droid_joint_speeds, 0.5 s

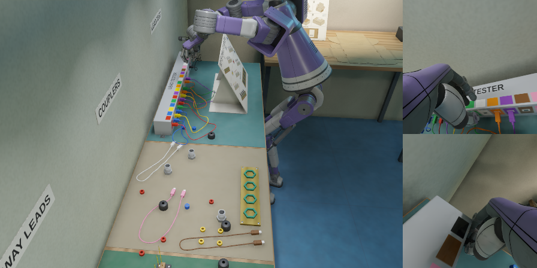R joints 108 6 -103 69 60 -100 134, 572 -59 55, 0 0 -100, 36 -93 0, 6, tips 9 37 123, 22 56 125, 7 60 125, -10 43 56. L joints 141 49 -122 131 62 -93 127, 452 221 180, 2 2 -100, -70 -71 -3, 20, tips 14 -29 125, 24 -65 125, 6 -64 125, -10 -40 66. Torso joints 424. Base. Camera -344 1706 966, 35 -71 -60, -90 -44 -1

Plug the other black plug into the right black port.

[-0.01, 0.09, 0.01, 0.21, 0.00, -0.08, 0.15, 0.87, -0.017, -0.053, 0.019, 0.001, 0.028, 0.010, 0.002, 0.030, 0.011, 0.000, 0.000, 0.000, 0.01, 0.00, 0.00, 0.02, 0.00, -0.02, 0.02, 0.79, 0.000, 0.000, 0.000, 0.000, 0.000, 0.000, 0.000, 0.000, 0.000, 0.000, 0.000, 0.000, 0.000, 0.001, 0.000, 0.001]
